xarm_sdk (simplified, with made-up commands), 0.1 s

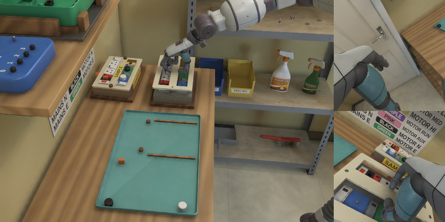R 706 -537 96, 3 5 -100, 100 3 3, 14, tips 25 33 134, 26 79 136, 9 55 79. L 460 575 291, 0 0 -100, -100 0 0, 119, tips 21 14 152, 30 -130 154, 6 -130 154. Base. Camera 580 802 953, 9 -77 -63, -99 -12 1
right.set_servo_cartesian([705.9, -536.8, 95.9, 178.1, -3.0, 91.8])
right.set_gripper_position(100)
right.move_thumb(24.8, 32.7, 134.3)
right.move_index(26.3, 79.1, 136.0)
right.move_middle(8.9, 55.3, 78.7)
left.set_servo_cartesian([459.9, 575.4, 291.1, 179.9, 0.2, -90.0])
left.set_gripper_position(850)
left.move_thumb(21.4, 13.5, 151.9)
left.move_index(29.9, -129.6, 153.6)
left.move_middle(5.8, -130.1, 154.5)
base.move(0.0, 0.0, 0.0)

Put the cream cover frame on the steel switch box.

right.set_servo_cartesian([704.9, -536.6, 94.8, 178.1, -2.8, 91.7])
right.set_gripper_position(0)
right.move_thumb(24.9, 41.6, 130.2)
right.move_index(28.3, 67.1, 130.8)
right.move_middle(8.8, 55.4, 79.5)
left.set_servo_cartesian([459.4, 575.4, 290.3, 179.8, 0.2, -90.0])
